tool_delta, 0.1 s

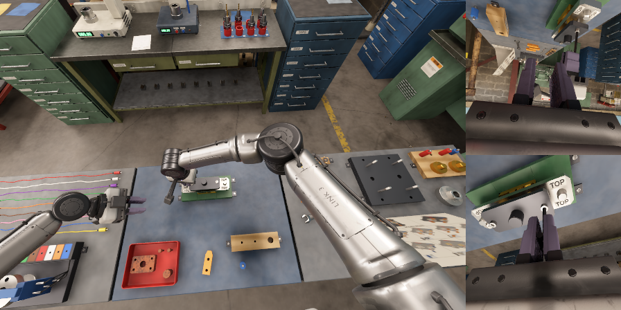R -183 657 225, 0 100 0, -100 0 9, 6. L -313 590 114, 69 71 13, -19 0 98, 22. Base. Camera 1691, 0 89 46, 100 0 0

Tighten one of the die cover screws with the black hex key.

R500501503500500516494 L500500500500500500500 B500500500
